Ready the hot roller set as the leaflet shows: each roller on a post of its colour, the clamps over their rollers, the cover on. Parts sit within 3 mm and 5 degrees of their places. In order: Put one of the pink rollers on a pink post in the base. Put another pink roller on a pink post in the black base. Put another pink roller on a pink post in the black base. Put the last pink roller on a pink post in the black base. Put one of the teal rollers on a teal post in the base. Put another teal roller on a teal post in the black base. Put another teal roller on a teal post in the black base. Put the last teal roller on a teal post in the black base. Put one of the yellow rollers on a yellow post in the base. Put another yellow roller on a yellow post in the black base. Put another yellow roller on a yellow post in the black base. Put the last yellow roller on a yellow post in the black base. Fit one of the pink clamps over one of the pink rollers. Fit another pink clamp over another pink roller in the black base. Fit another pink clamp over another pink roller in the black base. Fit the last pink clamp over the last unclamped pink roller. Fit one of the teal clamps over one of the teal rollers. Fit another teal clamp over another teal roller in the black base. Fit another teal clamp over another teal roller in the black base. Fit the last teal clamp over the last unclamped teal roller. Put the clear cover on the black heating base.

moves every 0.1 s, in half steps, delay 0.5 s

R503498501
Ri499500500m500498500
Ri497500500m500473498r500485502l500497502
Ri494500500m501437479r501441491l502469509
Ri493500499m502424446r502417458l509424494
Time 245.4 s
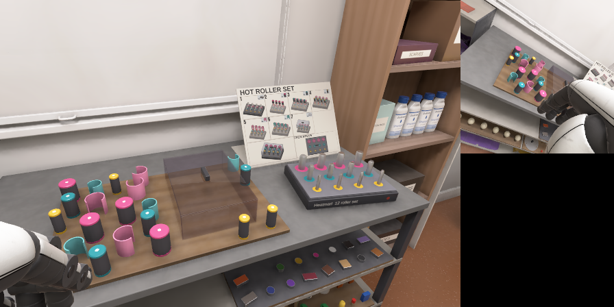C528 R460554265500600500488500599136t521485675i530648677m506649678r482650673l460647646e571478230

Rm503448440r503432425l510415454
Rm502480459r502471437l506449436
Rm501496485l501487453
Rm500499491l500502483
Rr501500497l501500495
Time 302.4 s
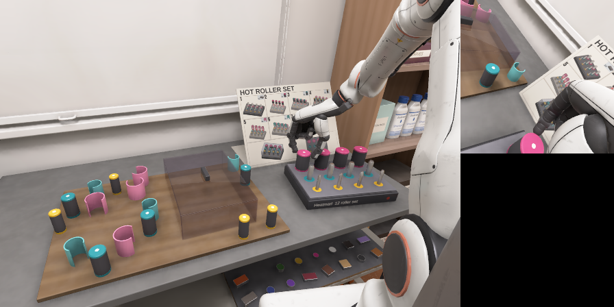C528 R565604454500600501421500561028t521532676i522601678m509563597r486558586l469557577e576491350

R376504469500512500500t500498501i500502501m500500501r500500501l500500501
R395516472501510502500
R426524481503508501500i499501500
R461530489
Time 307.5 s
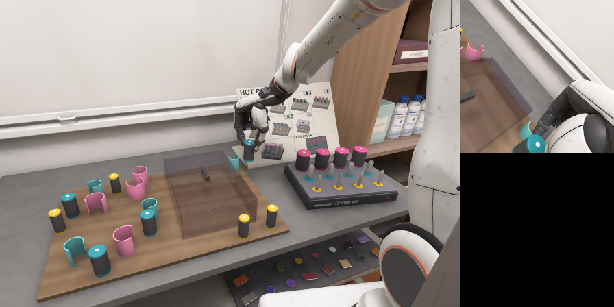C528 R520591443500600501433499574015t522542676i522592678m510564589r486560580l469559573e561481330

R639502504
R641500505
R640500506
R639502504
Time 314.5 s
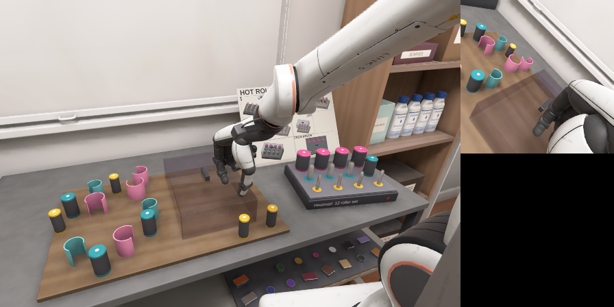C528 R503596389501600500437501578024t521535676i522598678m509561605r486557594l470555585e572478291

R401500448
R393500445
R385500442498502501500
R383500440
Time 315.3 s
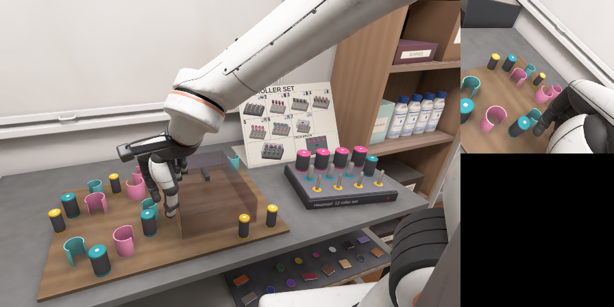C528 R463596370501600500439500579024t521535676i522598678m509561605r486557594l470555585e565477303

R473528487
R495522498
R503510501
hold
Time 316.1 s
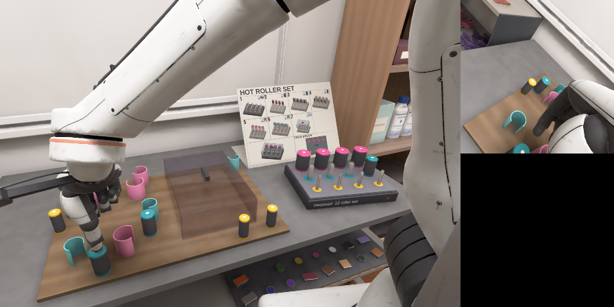C528 R433603355501600500439501579024t521535676i522598678m509561605r486557594l470555585e539481310

R505498502
hold
R503500503
R503500501
hold
R502500499
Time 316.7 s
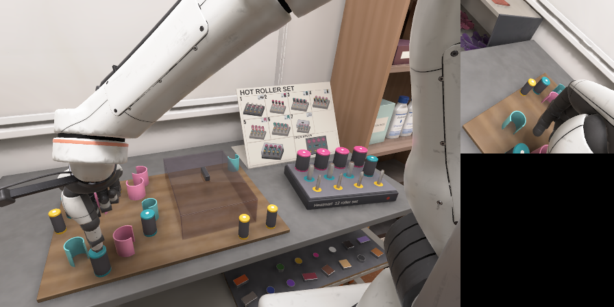C528 R433603355500600500439500579024t521535676i522598678m509561605r486557594l470555585e540481310

R500516500
R498536501
R500548500
R502548499
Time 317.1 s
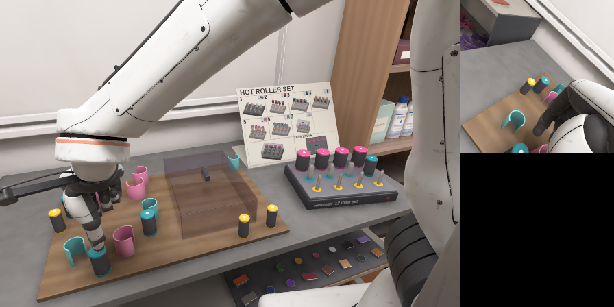C528 R433603355500600500439500579024t521535676i522598678m509561605r486557594l470555585e540481310

R504540499
R502526499
R502512499
hold
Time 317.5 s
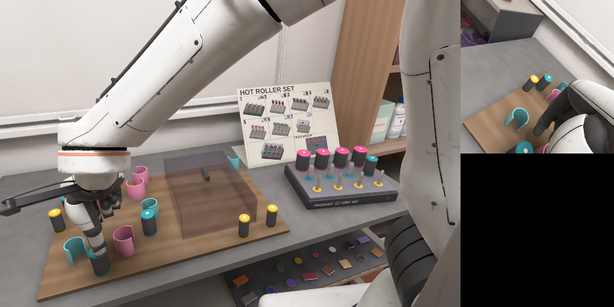C528 R433608356500600500439501579024t521535676i522598678m509561605r486557594l470555585e537482311

hold
Rt500502500i500498500
Rt500504500i500495500
Rt500504500
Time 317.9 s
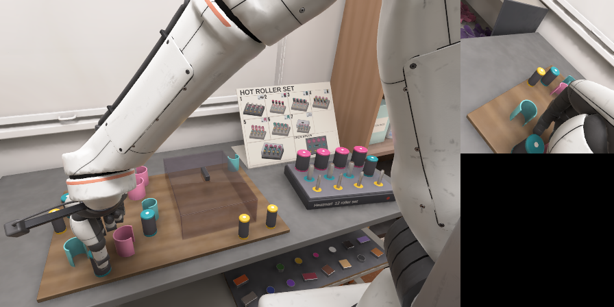C528 R433616355500600500439501579024t521535676i522598678m509561605r486557594l470555585e532484312

Rt500504500i500495500
Rt500504500i500495500
Ri500495500
Rt500501500i500497499
Rt500506498i500492497m500501497r500500498l500501498
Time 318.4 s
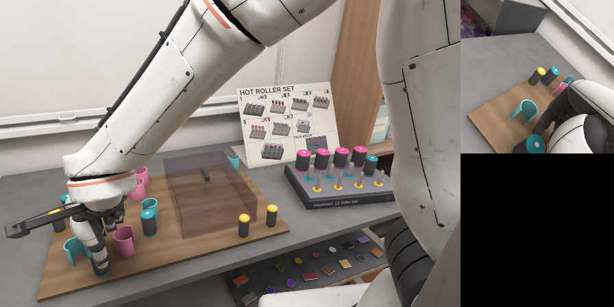C528 R433616355500600500439500579021t522537676i522597678m509561605r486557594l470555585e532484312

Rt501512497i501487496m500499495r500500496l501500496
Rt501515496i502487496m500500495r500500496l501501496
Rt501515496i502487497m500500495r500500496l501501496
Rm500500495r500500496l501501496
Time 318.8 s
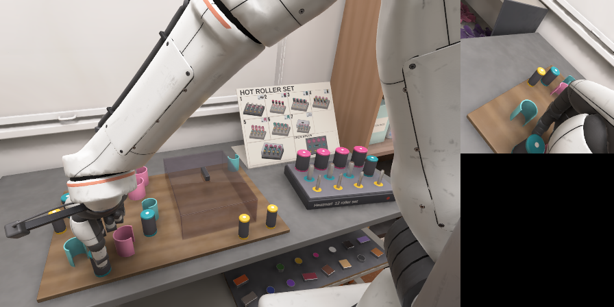C528 R432616355500600500439500579015t522540677i522593679m509561605r486557594l470555585e532484312

Rm500500496r500501496
Rm500500496r500501496l500501497
Rm500500496r500501496l500501497
R503496501t501513497i502486496m500500496r500501496l500501497
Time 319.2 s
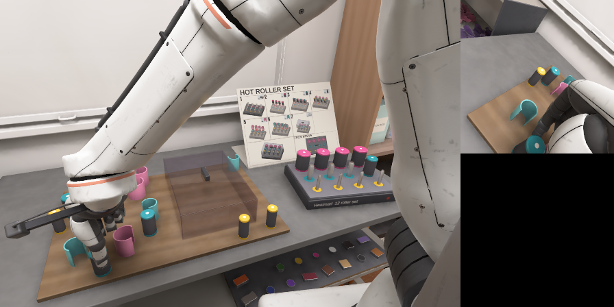C528 R433616355500600500439500579014t522541676i522590677m509561601r486557590l470556581e532484312

R501480502m500501496r500501497l500501497
R500460500
R502430499m500502498r499502498l500501498
R505410502
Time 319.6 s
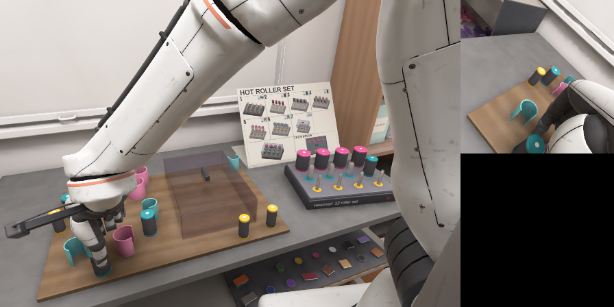C528 R433616355500600500439500579014t522542676i522591678m509562595r486558585l470557577e532484312

R520394512
R543394522
R577426539
R605462554
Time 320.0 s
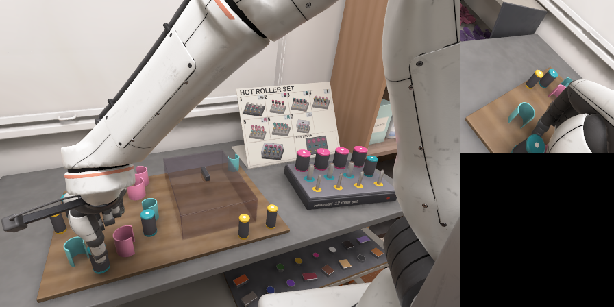C528 R432612356500600500439500579014t522541676i522591678m509563590r486559581l469559573e534483311

R619488563
R620496565499498498500
R621500564
R618498561502498499500
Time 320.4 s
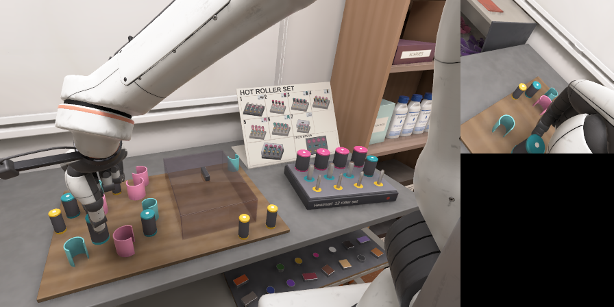C528 R437591358499600500439499579015t522541676i522591678m509564589r486560580l469559572e549479308

R615498558
R610498558501500497500
R606498558
R605500556501498497500
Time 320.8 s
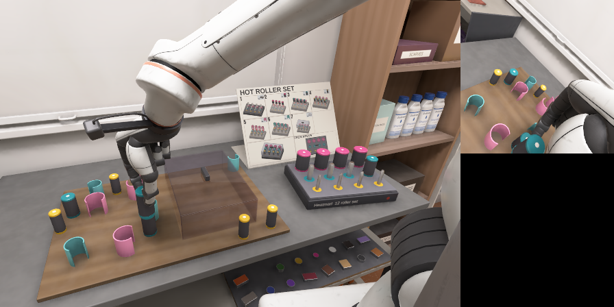C528 R461586370499600499438500579015t522541676i522591678m509564589r486560580l469559572e566477302

R605500554
R608500557
R610500558500500496500
R618502561500498496500
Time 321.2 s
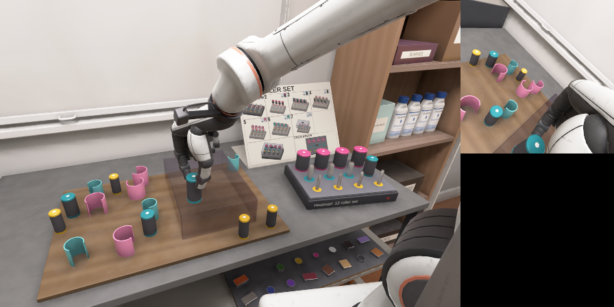C528 R485586383499600499437500578015t522541676i522591678m509564589r486560580l469559572e575478293

R621502563
R621502563
R621502563500498496500
R621502563
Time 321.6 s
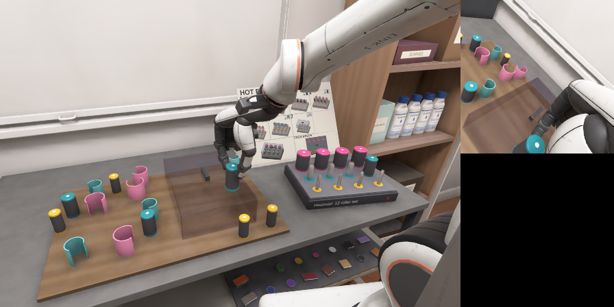C528 R507586395498600500436499577015t522541676i522591678m509564589r486560580l469559572e572479288

R621502563
R618502561499498498500
R618502561
R620502561
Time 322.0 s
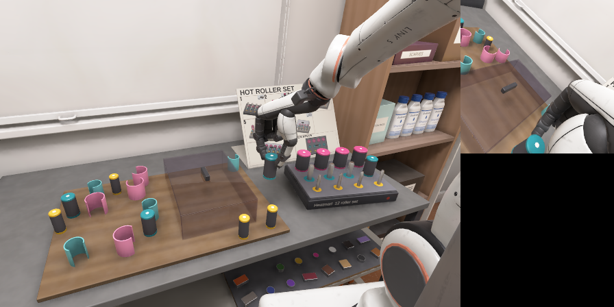C528 R533586408499600500435499576015t522541676i522591678m509564589r486560580l469559572e566477294

R617502560499498496500
R616502560
R612504557
R599510550
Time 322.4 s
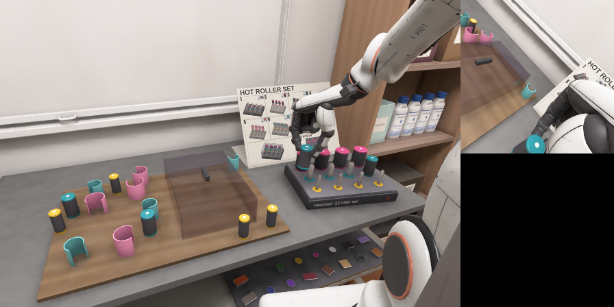C528 R559586422499600500434499575015t522541676i522591678m509564589r486560580l469559572e567477310

R575518538
R545524521
R518524508
R504512500
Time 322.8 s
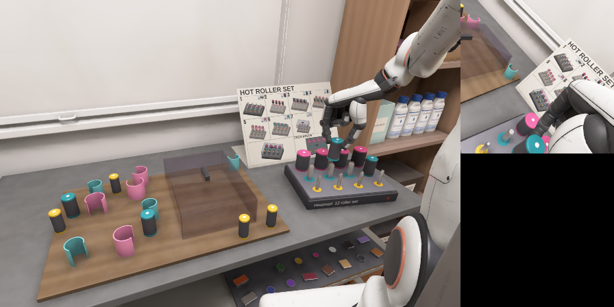C528 R585586435499600499432500574015t522541676i522591678m509564589r486560580l469559572e575481328

R499502498
R499498496502500499500
hold
hold
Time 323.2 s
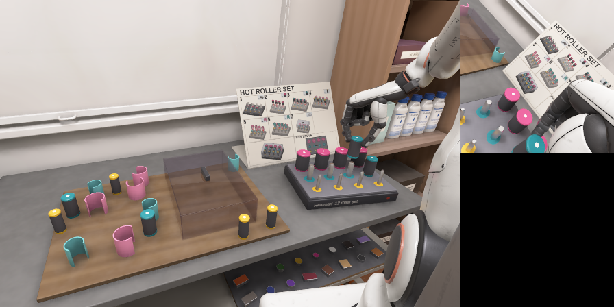C528 R602590444499600499433500574015t522541676i522591678m509564589r486560580l469559572e584487339

hold
hold
R497498497
R496498495
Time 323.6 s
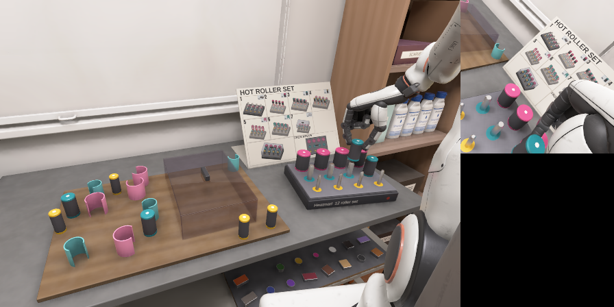C528 R603592444500600499433500574015t522541676i522591678m509564589r486560580l469559572e585487340

hold
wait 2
R499506498
R502516499
R502520499
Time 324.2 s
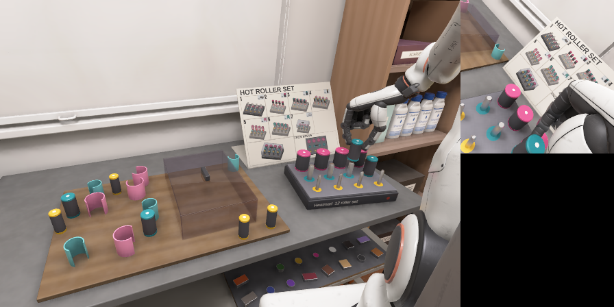C528 R602592444500600500433500574015t522541676i522591678m509564589r486560580l469559572e584487340

R499518498
R499524496
R499532498
R499540498
R499542498502500499500
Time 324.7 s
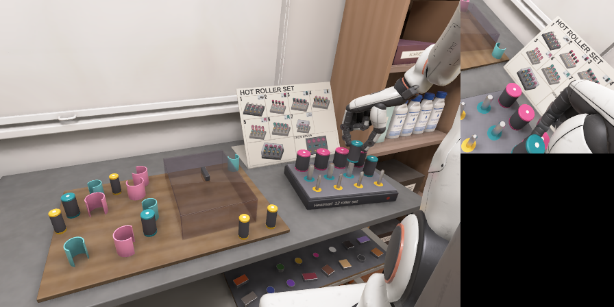C528 R602594444500600500433500574015t522541676i522591678m509564589r486560580l469559572e585488340

R499534496
R499524496
R499510498
hold
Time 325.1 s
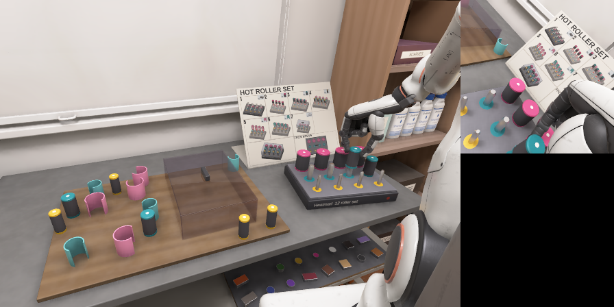C528 R602600444500600499433500574015t522541676i522591678m509564589r486560580l469559572e586489342

hold
Rt501510497i501490497
Rt500503499i500497499
Rt500499500i500501500
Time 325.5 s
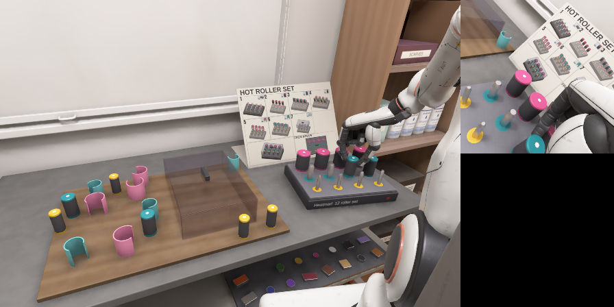C528 R602608444500600500433500574015t522541676i522591678m509564589r486560580l469559572e587491345

Rt500499500i500501500
Rt500498500i500502500
Rt500498500i500502500
Rt500498500
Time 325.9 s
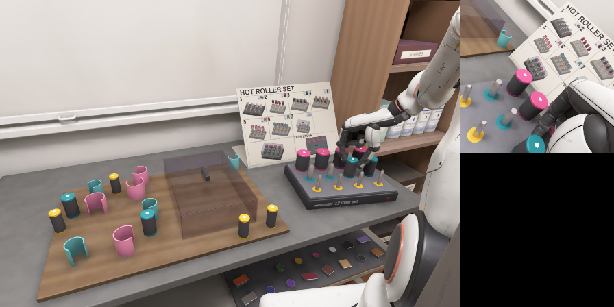C528 R602608444500600500433500574015t522541676i522591678m509564589r486560580l469559572e587491345

Ri500502500m500499504r500499502l500499502
R501496497m500498509r501496505l501496504
R501482497m500497511r500498508l500499506
R494462496t500497500i499502500m500497506r500499506l501499504
R472444489m500499505r500500504l500501505
R446440478500498500500t500498501r500500503
R413458463499492498500m499501503r500500503l500500504
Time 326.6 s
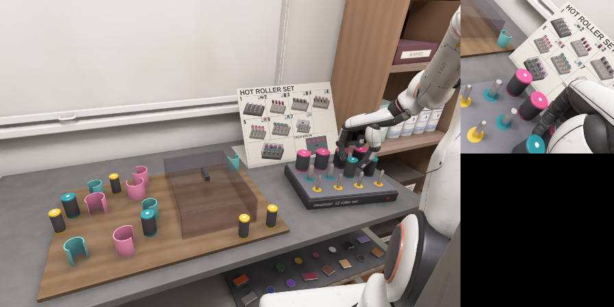C528 R602608444500600500433500574020t521538676i522595678m509564590r486560580l469559572e587491345

R388482453497488499500m499501502r500500503
R376494451498486501500m500501502r500500503
R376496451499482503500m500501502r500500503l501499501
R377498449499480503500m500501502l501499501
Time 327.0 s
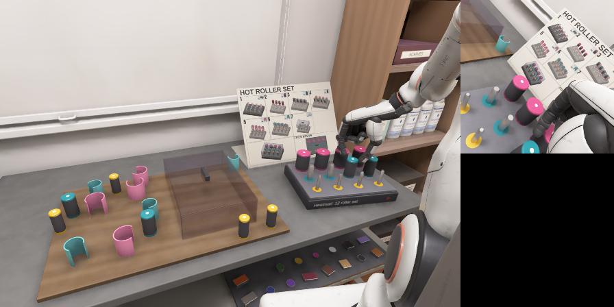C528 R600601443500600500433500574022t521535676i521598678m509560601r486557588l469557579e585488341

R377500449499480503500l501499501
R375500450499482503500
R378498451499482503500
R378498451499480503500
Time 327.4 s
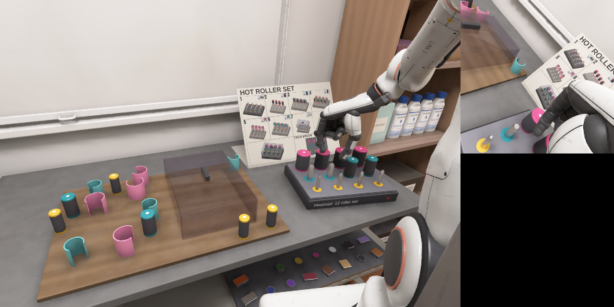C528 R578596434501600500427501569024t521535677i521599678m509561604r486557592l469557583e575482330

R376498451500480504500
R375498450500480504500
R375498450499482503500
R378500451499482503500
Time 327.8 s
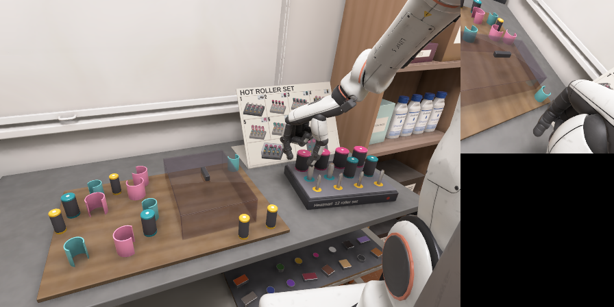C528 R551596424502600500418501557024t521535677i521599678m509561605r486557594l470556584e568479321

R375498450500480504500
R375498450500480504500
R378498451500482504500
R375498450500482504500
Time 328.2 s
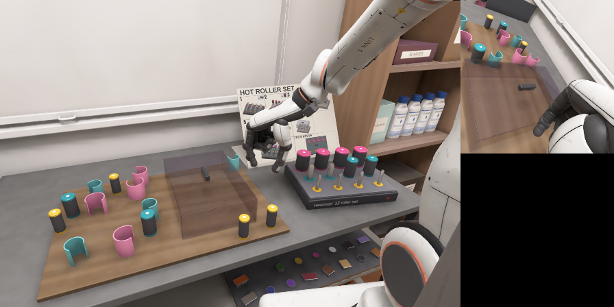C528 R523596413501600500411501545024t521535677i521599678m509561605r486557594l470556584e564478316

R376498451501482504500
R378500451500482504500
R383504453500486504500
R401512461500490504500
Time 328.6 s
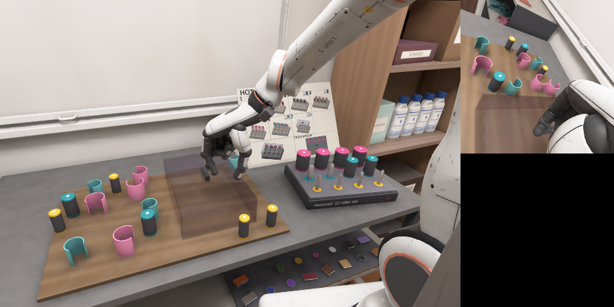C528 R497596403502600500405502532024t521535677i521599678m509561605r486557594l470556584e560478315

R423520468
R454526481500498506500
R482528492
R497518499
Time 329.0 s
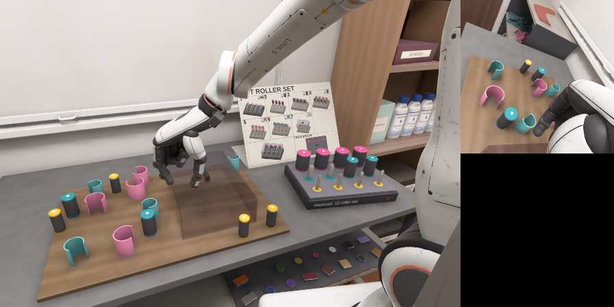C528 R469596392503600500402502518024t521535677i521599678m509561605r486557594l470556584e553479319

hold
hold
hold
hold
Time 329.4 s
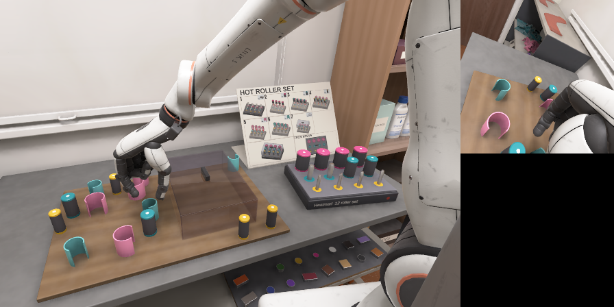C528 R452600385502600500401502513024t521535677i521599678m509561605r486557594l470556584e546482323

hold
R504498500
hold
R503498501
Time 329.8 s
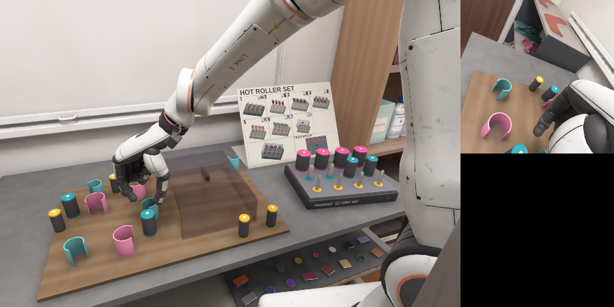C528 R451603385500600500401500513024t521535677i521599678m509561605r486557594l470556584e545482324

hold
hold
R502518495
R501540491
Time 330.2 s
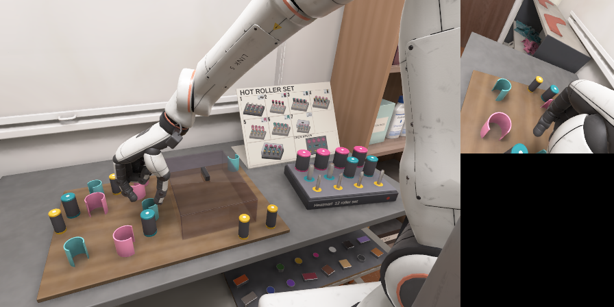C528 R452603385500600500401500513024t521535677i521599678m509561605r486557594l470556584e545482324

R502552493
R501550497
R504540499
R504526499
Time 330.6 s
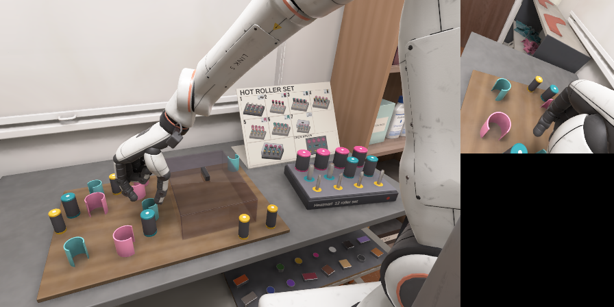C528 R451603386500600500401500513024t521535677i521599678m509561605r486557594l470556584e545482324

R504512499
R502502499
hold
Rt500504500i500497500
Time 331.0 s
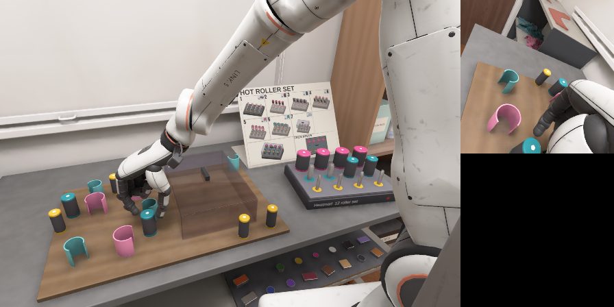C528 R451614385500600500401500513024t521535677i521599678m509561605r486557594l470556584e541484328

Rt500506500i500495500
Rt500506500i500495500
Rt500506500i500494500
Rt500505500i500494500
Rt500503499i500496499r500500499
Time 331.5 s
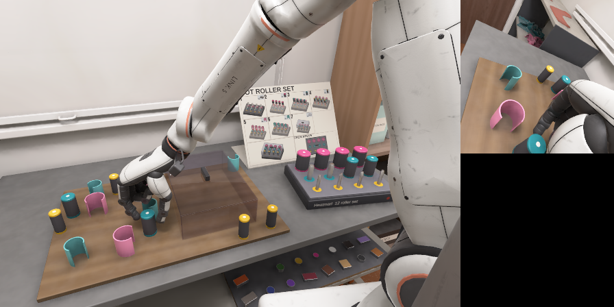C528 R451617385500600500401500513024t521535677i521599678m509561605r486557594l470556584e539485330

Rt501508497i501492497m500500497r500501497l500500498
Rt501514496i502486496m500499495r500500496l501500496
Rt501516496i502486496m500500495r500500496l501501496
Rm500500495r500500496l501501496
